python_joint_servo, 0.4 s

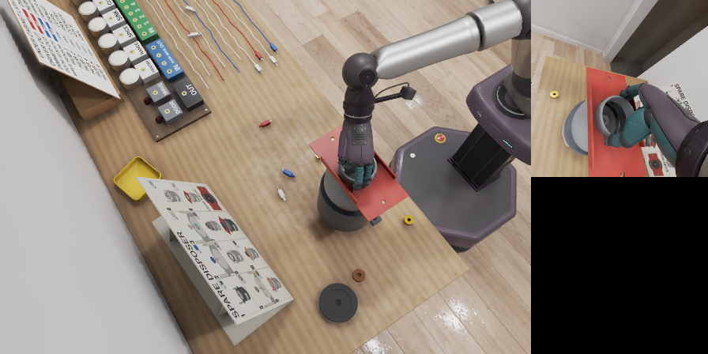R joints 14 33 -1 62 37 75 -79, 635 -30 259, 0 0 -100, 53 85 0, 79, tips 15 1 124, 24 95 125, 6 95 125, -10 43 56, -22 42 51. Torso joints 595. Base. Camera 1023 260 1207, -18 -37 -91, -85 53 -5
arm.servo_j([0.244, 0.584, -0.012, 1.087, 0.641, 1.306, -1.386])
arm.gripper.move(0.079)
arm.move_thumb(0.015, 0.001, 0.124)
arm.move_index(0.024, 0.095, 0.125)
arm.move_middle(0.006, 0.095, 0.125)
arm.move_ring(-0.010, 0.043, 0.056)
arm.move_little(-0.022, 0.042, 0.051)
torso.move(0.595)
base.move(0.000, 0.000, 0.000)

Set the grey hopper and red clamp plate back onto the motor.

arm.servo_j([0.243, 0.585, -0.010, 1.098, 0.642, 1.295, -1.392])
arm.gripper.move(0.065)
arm.move_thumb(0.019, 0.054, 0.114)
arm.move_index(0.022, 0.066, 0.124)
arm.move_middle(0.006, 0.067, 0.121)
arm.move_ring(-0.010, 0.042, 0.056)
arm.move_little(-0.021, 0.042, 0.051)
